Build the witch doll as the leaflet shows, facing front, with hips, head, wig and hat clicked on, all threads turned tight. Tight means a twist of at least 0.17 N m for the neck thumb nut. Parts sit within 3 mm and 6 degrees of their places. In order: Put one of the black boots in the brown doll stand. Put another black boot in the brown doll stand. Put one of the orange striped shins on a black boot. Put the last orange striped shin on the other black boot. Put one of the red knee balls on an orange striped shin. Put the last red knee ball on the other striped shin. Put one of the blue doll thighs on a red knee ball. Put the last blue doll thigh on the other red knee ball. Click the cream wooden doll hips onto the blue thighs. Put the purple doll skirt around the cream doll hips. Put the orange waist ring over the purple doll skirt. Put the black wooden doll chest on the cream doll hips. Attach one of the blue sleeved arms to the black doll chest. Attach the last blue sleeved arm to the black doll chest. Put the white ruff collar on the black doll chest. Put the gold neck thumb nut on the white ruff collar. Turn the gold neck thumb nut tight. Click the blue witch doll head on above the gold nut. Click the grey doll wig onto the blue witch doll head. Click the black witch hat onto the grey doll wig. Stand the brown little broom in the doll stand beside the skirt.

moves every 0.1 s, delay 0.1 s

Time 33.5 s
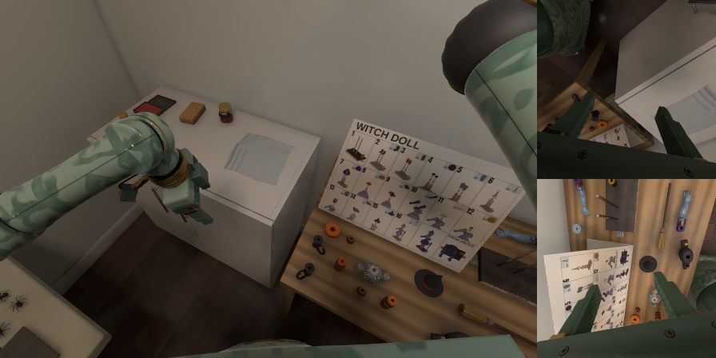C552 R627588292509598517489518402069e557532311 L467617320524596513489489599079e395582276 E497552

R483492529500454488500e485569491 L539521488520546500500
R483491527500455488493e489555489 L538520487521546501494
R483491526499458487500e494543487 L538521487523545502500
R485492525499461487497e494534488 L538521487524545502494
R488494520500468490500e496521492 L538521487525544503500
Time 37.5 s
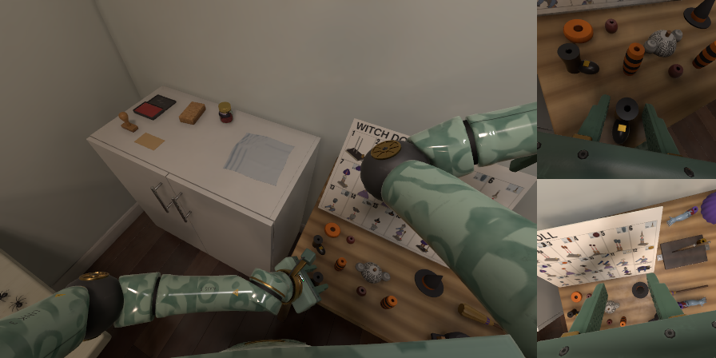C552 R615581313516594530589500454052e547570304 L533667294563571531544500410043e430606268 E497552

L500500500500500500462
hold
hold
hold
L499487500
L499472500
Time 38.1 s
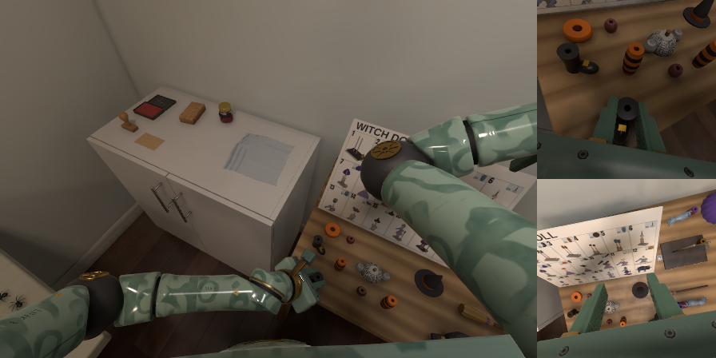C552 R615581313516594530589500454052e547570304 L533668294564571531544500410023e430606268 E497552

L500456500
L500446499e492490512
L500440499
L500438499
L500439500
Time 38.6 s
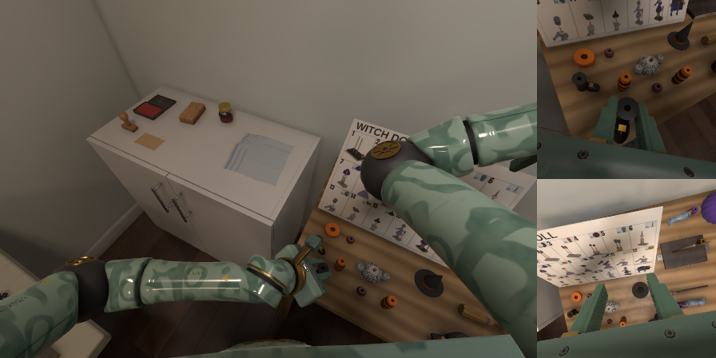C552 R615582313516594530589500454052e547570304 L533648294564571531544500410023e426602273 E497552

L500443500e504486518
L500455499e505489514
L500467499e505491511
L501482500e504494507
L500494500e502498502
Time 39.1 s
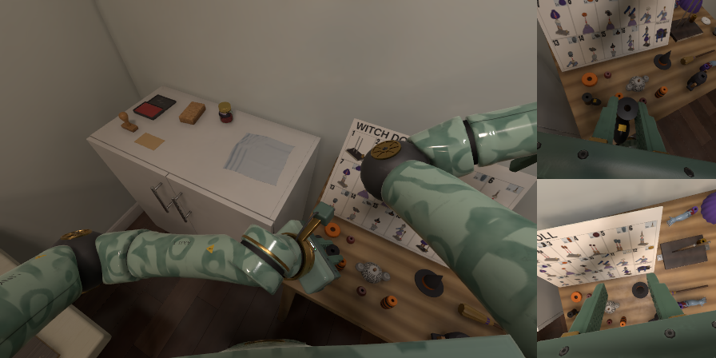C552 R615581313516594530589500454052e547570304 L533619294564571531544500410023e427595282 E497552

hold
hold
hold
B500498499
B499494496
B498489493
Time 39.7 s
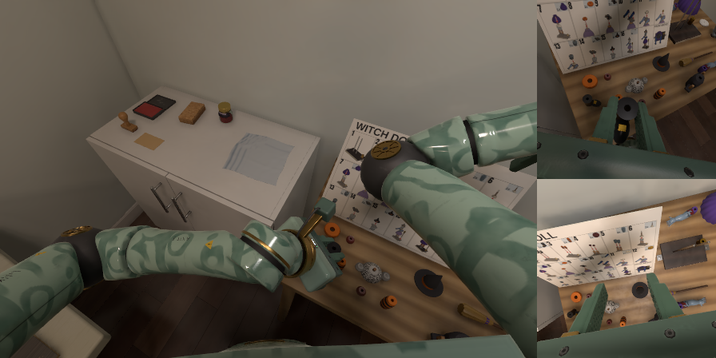C552 R615581313516594530589500454052e547570304 L533618294564571531544499410023e428594282 E497552

B497484490
B497479488
B496475485
B496471483
B495467481
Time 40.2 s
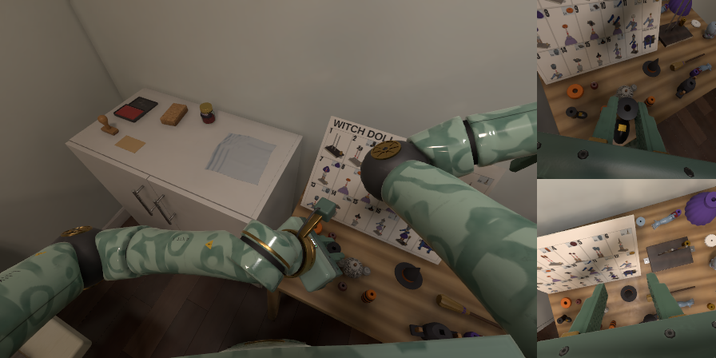C552 R615581313516594530589500454052e545570305 L533618294564571531544499410023e426594282 E497552

B494464478
B493460476
B492457474
B492454473
B492453471
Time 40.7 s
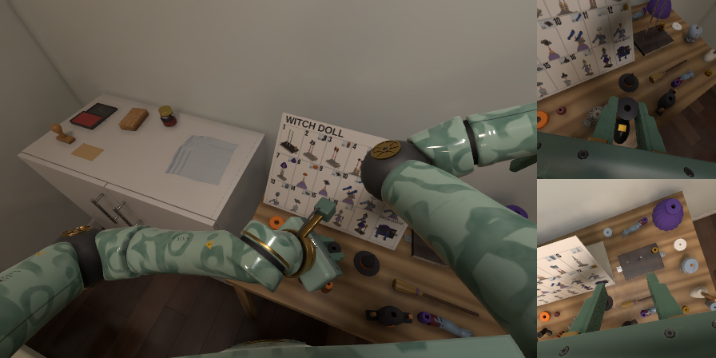C552 R615581313516594530589500454052e544570305 L533618294564571531544499410023e425594282 E497552

B491450470
B491448469
B491447468
B491447468
B490446467
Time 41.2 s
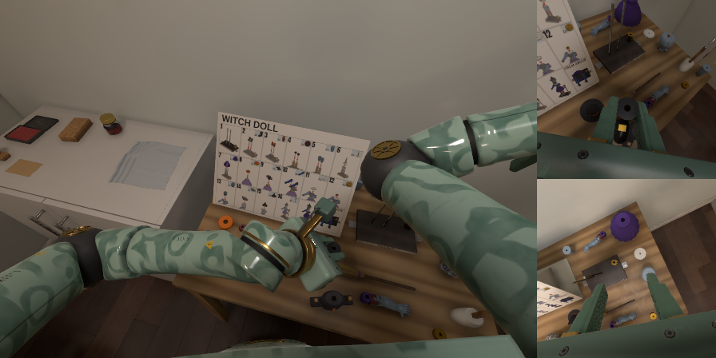C552 R615581313516594530589500454052e546570304 L533618294564571531544500410023e427594282 E497552

B490446467
L501499499 B490446468
B491447469
B491448469
B491451470
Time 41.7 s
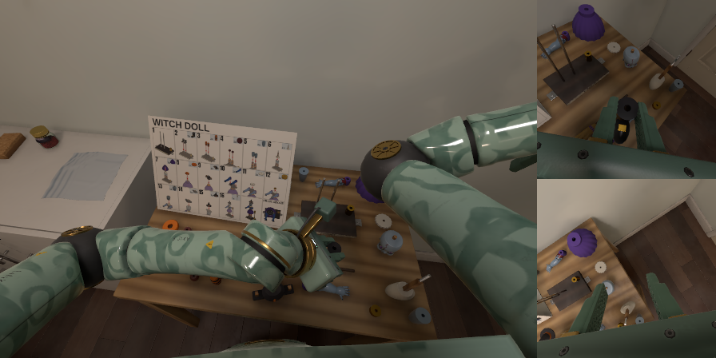C552 R615582313516594530589500454052e543570305 L533618294564571531544499410023e424594282 E497552

B491452471
B492455473
B493457474
B494460476
B494464478
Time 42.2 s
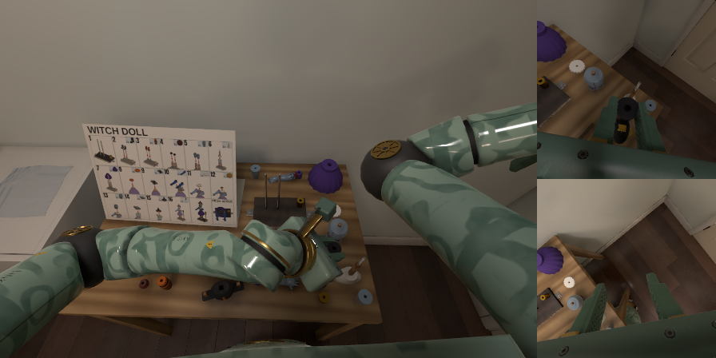C552 R615582313516594530589500454052e546570304 L533618294564571531544500410023e428594282 E497552

B494468481
B495472483
B496476486
B497480488
B498484491
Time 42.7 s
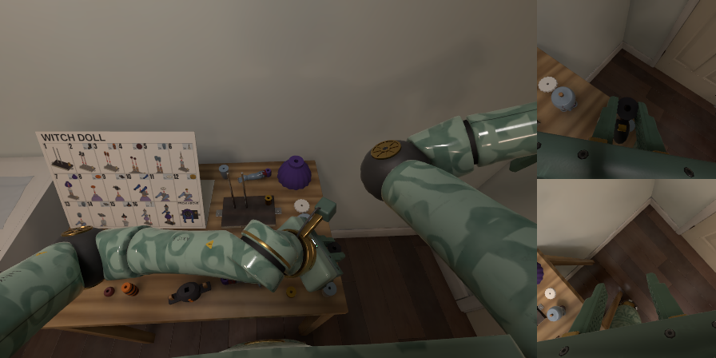C552 R615582313516594530589500454052e546570305 L533617294564571531544500410023e427594282 E497552

B499489493
B499494496
hold
hold
hold
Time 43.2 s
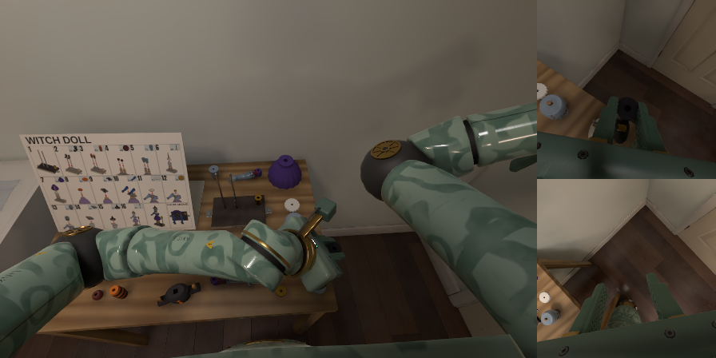C552 R615581313516594530589500454052e547570304 L533617294564571531544499410023e428594282 E497552

hold
hold
L489499508500494500500
L476499517500488500500
L463499526500481500500
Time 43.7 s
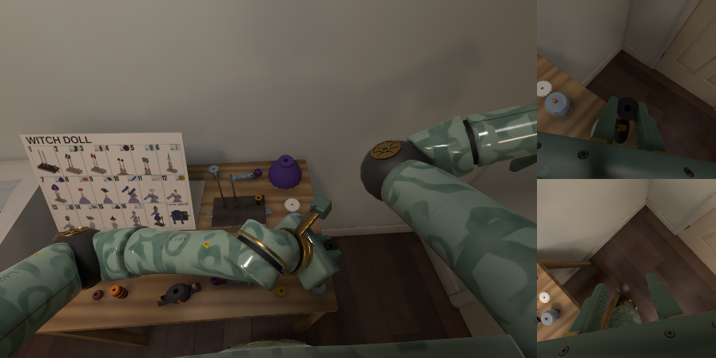C552 R615582313516594530589500454052e546570304 L530617297562571534549499413023e427595282 E497552

L454499533500476500500
L448498538500473500500
L445498539500472501500e477503485
L444498539500471501500
L444499539501471501500
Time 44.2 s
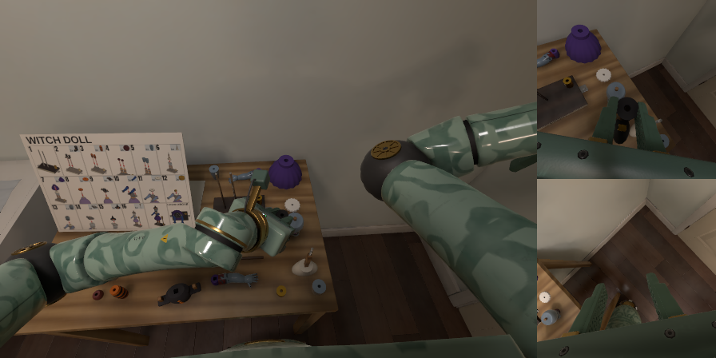C552 R615582313516594530589500454052e547570304 L505617315541571557581499442023e414595276 E497552

L443499539501471500500
L443499538500471500500
L445499536500472501500
L449498533500474501500
L459499526500479501500
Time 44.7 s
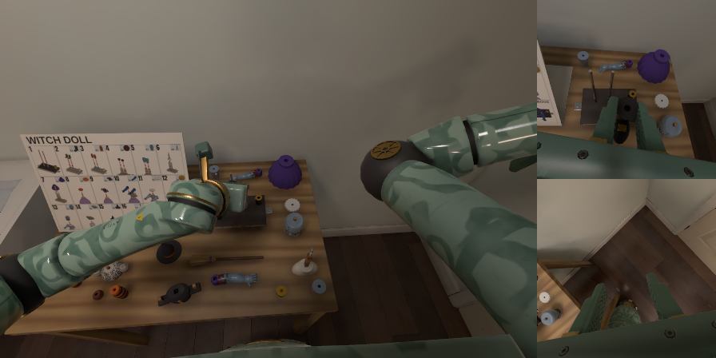C552 R615582313516594530589500454052e547570304 L476616334508571570599500488023e406595272 E497552

L471499518500485500500
L485499509
L495499502
hold
L500500499500499500500
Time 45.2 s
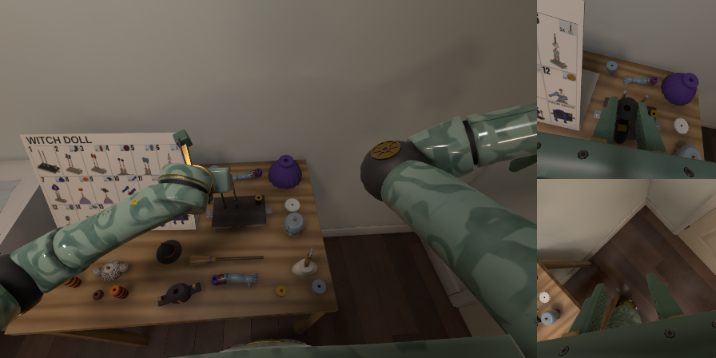C552 R615582313516594530589500454052e547570304 L465616340496571570600500506023e405594272 E497552

hold
hold
L499501511
L499502522500501500500
L499503525
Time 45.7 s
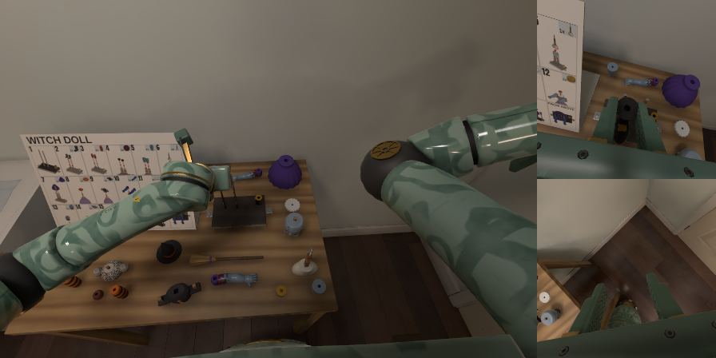C552 R615582313516594530589500454052e547570305 L465616344495571570600500507023e405594272 E497552

L498504520
L498505512
L499507504
L500508500
L500508500
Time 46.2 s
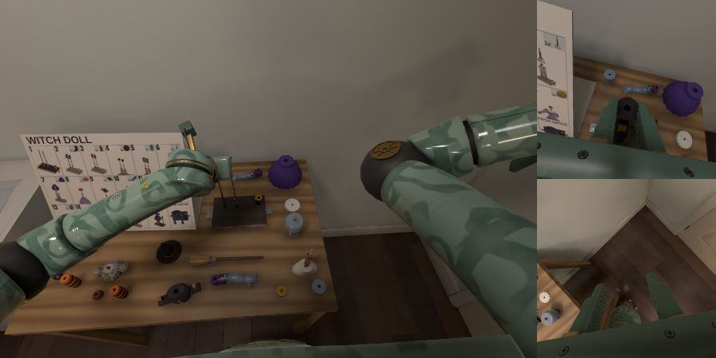C552 R615582313516594530589500454052e547570304 L464619351496571570600500506023e406592275 E497552

hold
hold
hold
hold
L500511500
L501524500
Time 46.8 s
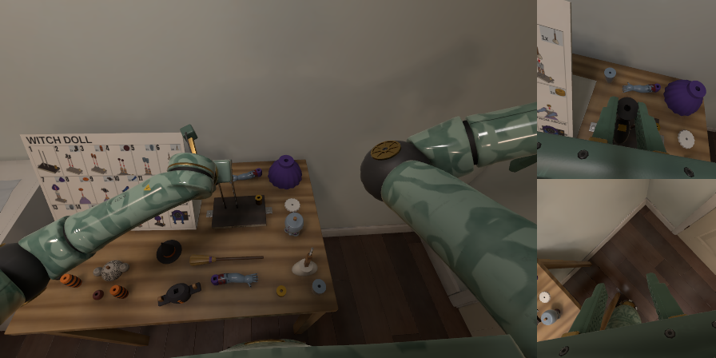C552 R615582313516594530589500454052e547570304 L464621351496571570600500506023e406592275 E497552

L501534500
L501535500
L501536500
L501537500
L501536501
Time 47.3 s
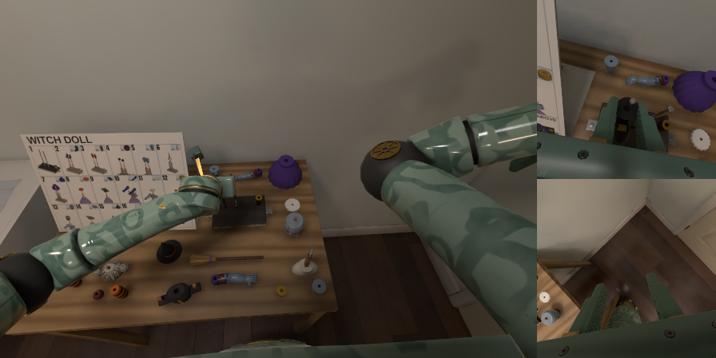C552 R615581313516594530589500454052e547570305 L464638351496571571600500506023e407596272 E497552

L501537501
L501536501
L501536501
L501532501
L501526501
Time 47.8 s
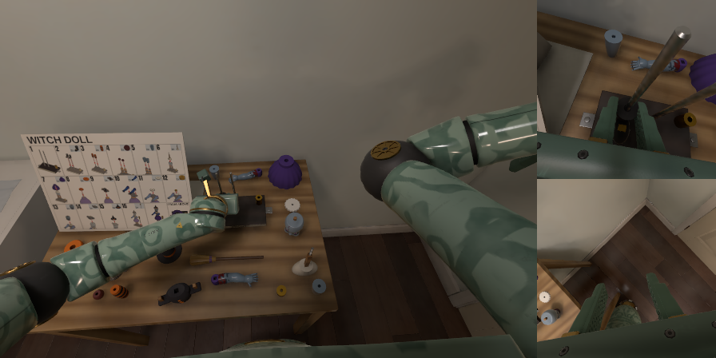C552 R615581313516594530589500454052e547570305 L464657351496571571600500506023e411599270 E497552

L501515501
L501505501500500500513
hold
hold
hold
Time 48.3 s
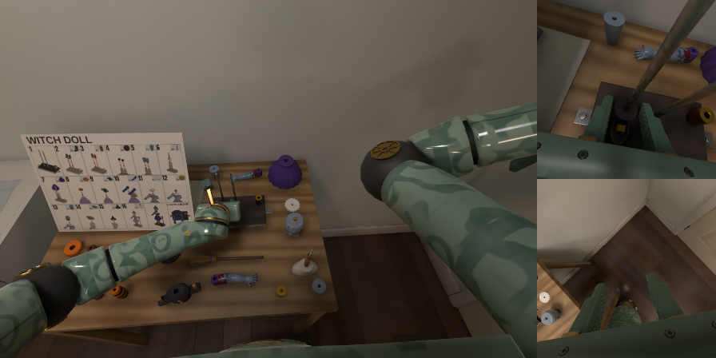C552 R615582313516594530589500454052e547570304 L464664351495571571600500506036e414601270 E497552

hold
hold
hold
hold
L500486498
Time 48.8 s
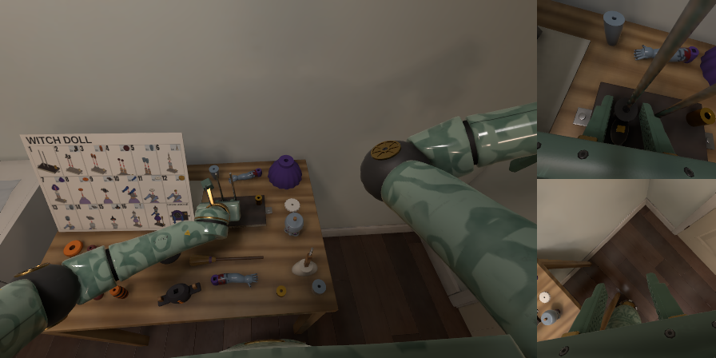C552 R615582313516594530589500454052e547570304 L464664351496571571600500506036e414601270 E497552

L500473493
L500467475
L497471458499498499500
L477480455494490496500
L454491463490481494500
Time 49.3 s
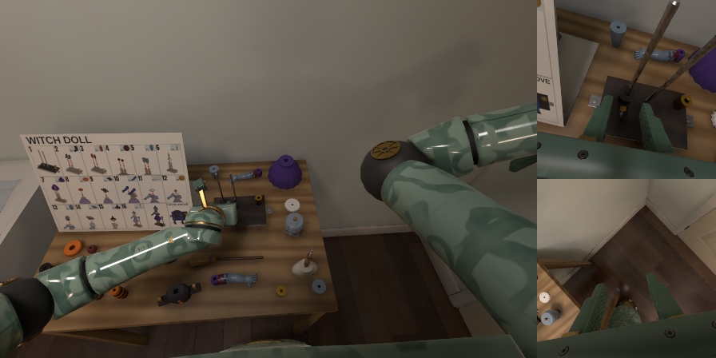C552 R615582313516594530589500454052e547570304 L463651339495572570600499508036e407601265 E497552

L439499473489475494500
L434503478489473494503
L432504479489471495500
L431504478490470497500
L431504478492469499500
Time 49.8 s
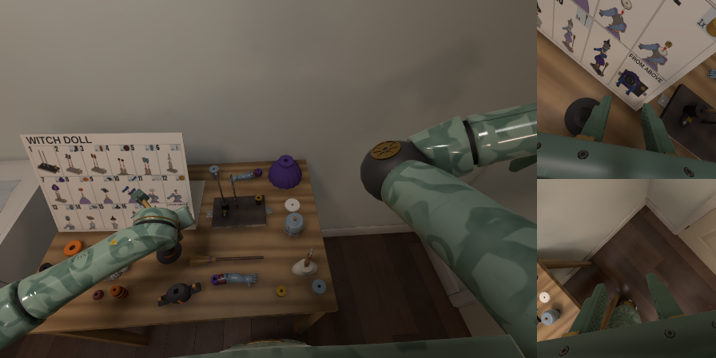C552 R615582313516594530589500454052e547570304 L431651326476584548585494552039e393598252 E497552

L431503479493469501500
L431502479494469502500
L431502479496469504503
L431502478497469506500
L431502478498469507500
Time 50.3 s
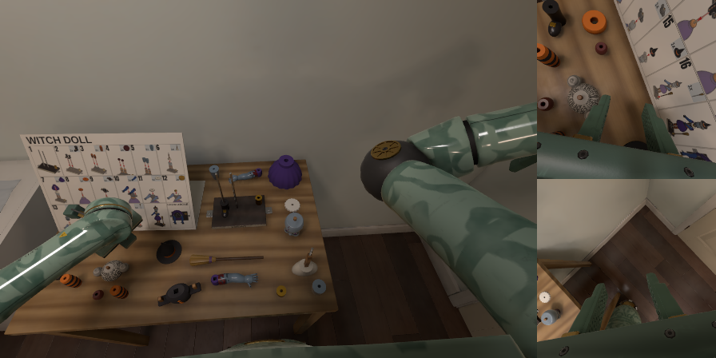C552 R615582313516594530589500454052e547570304 L396652315455587521546502589042e384593244 E497552

L432501478499470509500
L432500479501471511500
L434500479502472512500
L439500480503474512500
L451499484503480511500
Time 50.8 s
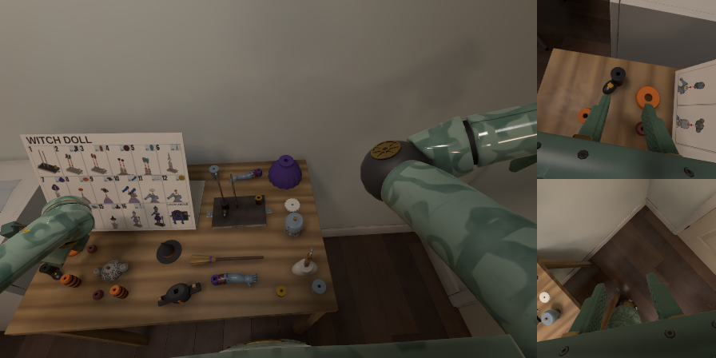C552 R615582313516594530589500454052e547570304 L365652305438579496500505600042e380589241 E497552

L465499489502486509500
L482499494501493505500
L494500497
hold
hold
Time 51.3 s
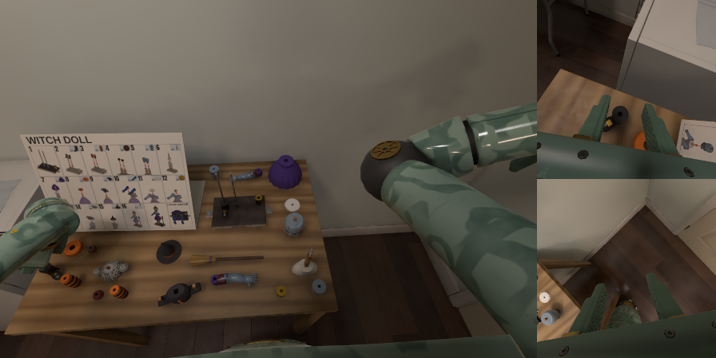C552 R615582313516594530589500454052e547570304 L349652300431571484478500598042e379588241 E497552

L499510500
L498520499500499500500
L498526499
L498526499
L499524499
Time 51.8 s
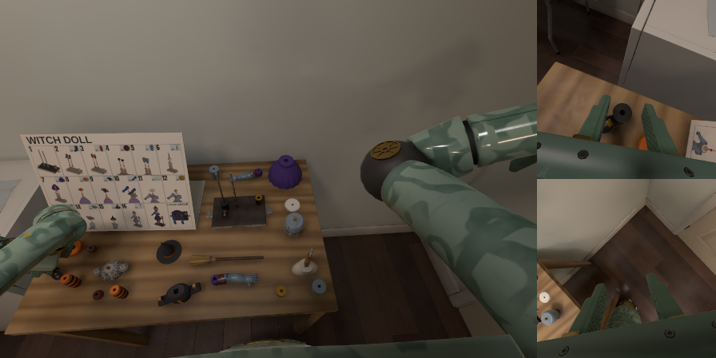C552 R615582313516594530589500454052e547570304 L348661300431571484477500597042e382591243 E497552

L500519500
L500511500
hold
hold
L500499499500500500460
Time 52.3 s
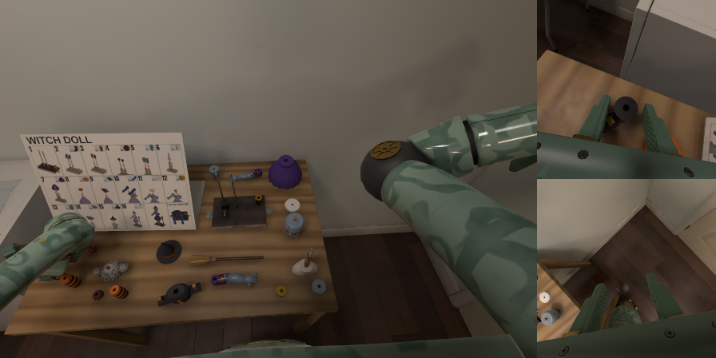C552 R615582313516594530589500454052e547570304 L348667300431571484477500597042e385593246 E497552

L500500499500500500460
L500500500500500500460
hold
hold
hold
L502486500
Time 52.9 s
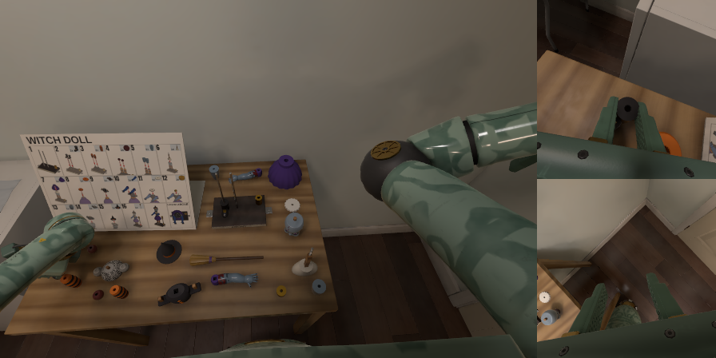C552 R615582313516594530589500454052e547570304 L348667300431571484477500597023e385593246 E497552

L505471500
L517458503
L532452507
L544453512499501501500
L551458515499504501500
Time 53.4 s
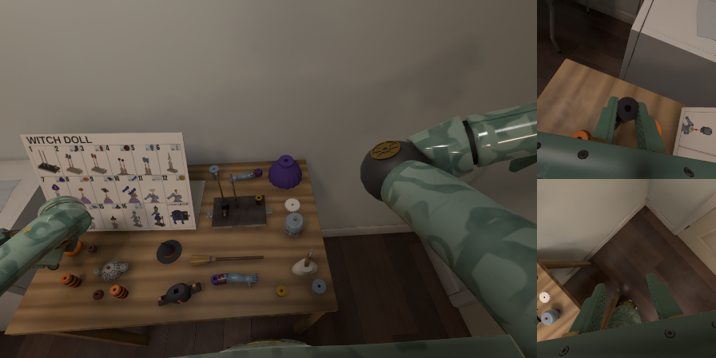C552 R615582313516594530589500454052e547570304 L358650302431571485478500597023e382591242 E497552

L556467518500508501500e524520511
L560475520500511500500
L563481522500514500500
L564484524501515500500e556534512
L565485524501515501500e566533510
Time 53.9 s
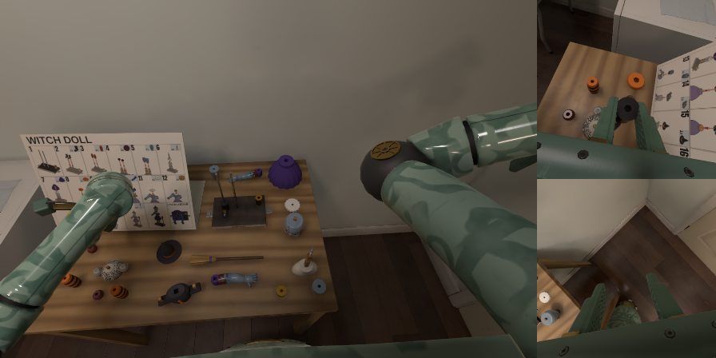C552 R615582313516594530589500454052e547570304 L385637311430571495493500600023e396602247 E497552

L566484523500515501500e564524512
L565483523500516501500e553512515
L565484523501516500500e547506516
L564485523501516500500e546503515
L565486523500515500500e547499515
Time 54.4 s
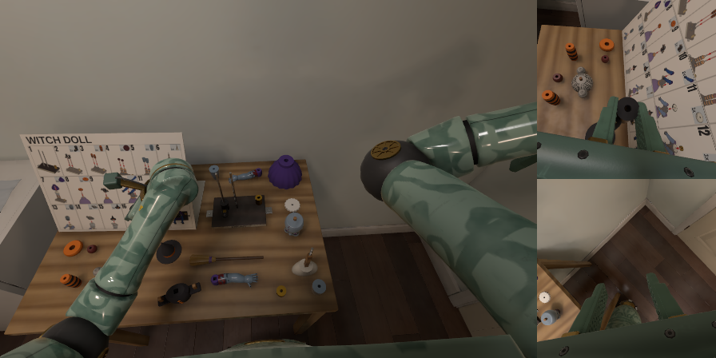C552 R615581313516594530589500454052e547570304 L422628324431571516523500597023e426612253 E497552

L565486522500515500500e546496514
L565485522501516500500e544493513
L564485522501516500500e539490514
L564485522501516500500e532486519
L563485522500515499500e527483522
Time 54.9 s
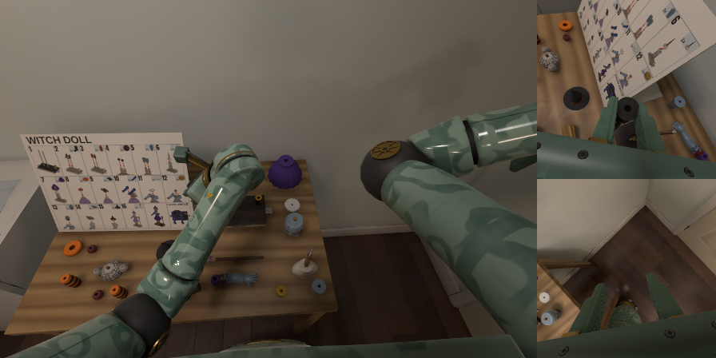C552 R615581313516594530589500454052e547570304 L456621336438570534549501587023e450610261 E497552

L559487520500514499500e522482522
L548490516500512499500e516483520
L533493511500508500500e509487515
L517497505500504499500
L505499501
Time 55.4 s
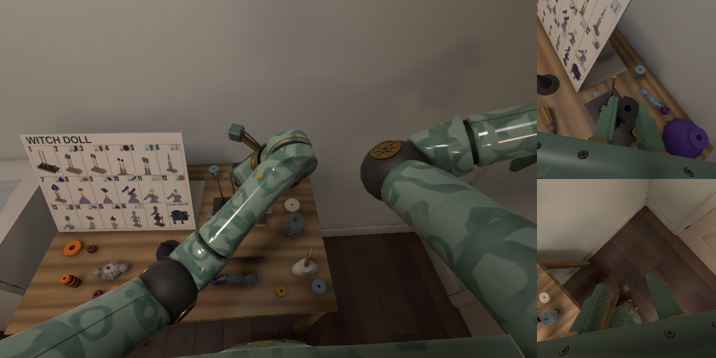C552 R615581313516594530589500454052e546570304 L479616344446570546565501576023e461601271 E497552

hold
L499500500500500500500
L498500501
L490502506500501500500
L482504511500502500500
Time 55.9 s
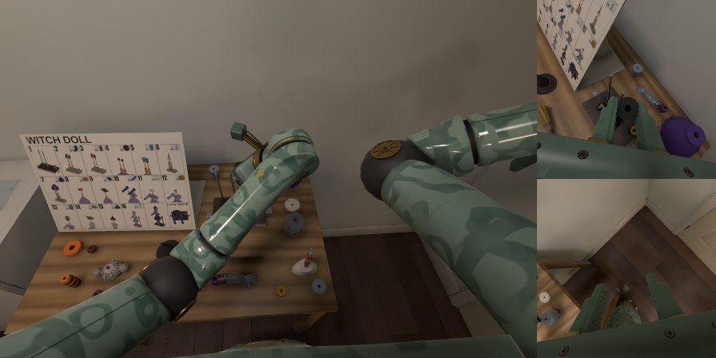C552 R615581313516594530589500454052e547570304 L480616345447571546566500575023e461600272 E497552

L479505514500502500500
L483505512500502500500
L490507507
L496508502
L499508500
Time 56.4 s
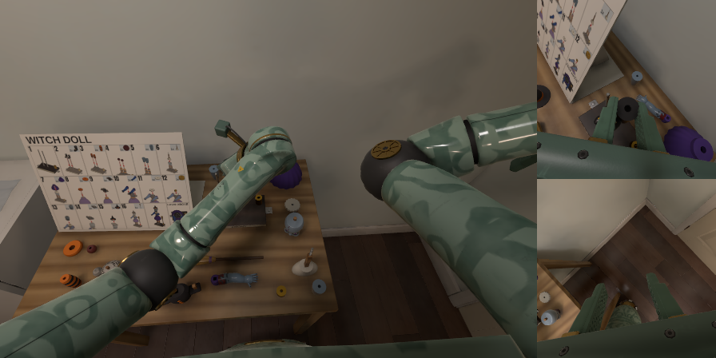C552 R615581313516594530589500454052e547570304 L473619350448571548568500573023e452600275 E497552

L500507500
L500504500
hold
L499500499
hold
L499502500
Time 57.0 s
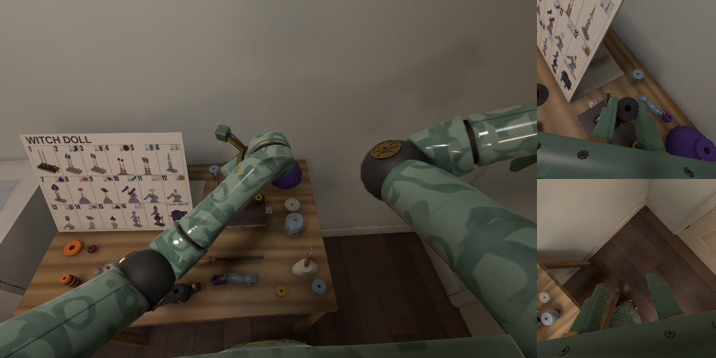C552 R615581313516594530589500454052e547570304 L472622350448571548568500573023e451601275 E497552

L499512500
L500523500
L500532500
L500535500
L500537500
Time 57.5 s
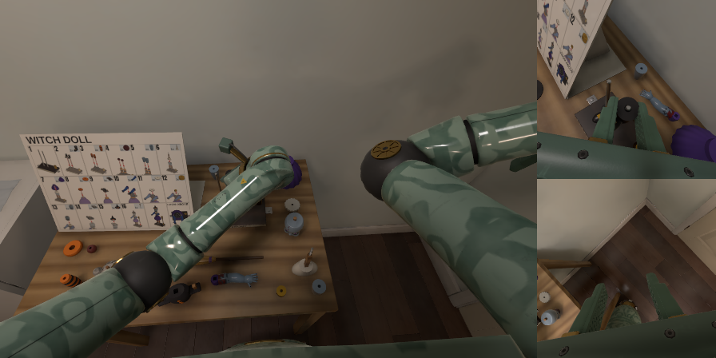C552 R615581313516594530589500454052e547570304 L472632350448571548568501573023e449601275 E497552

L500537500
L500536500
L500537500
L500537500
L500536500
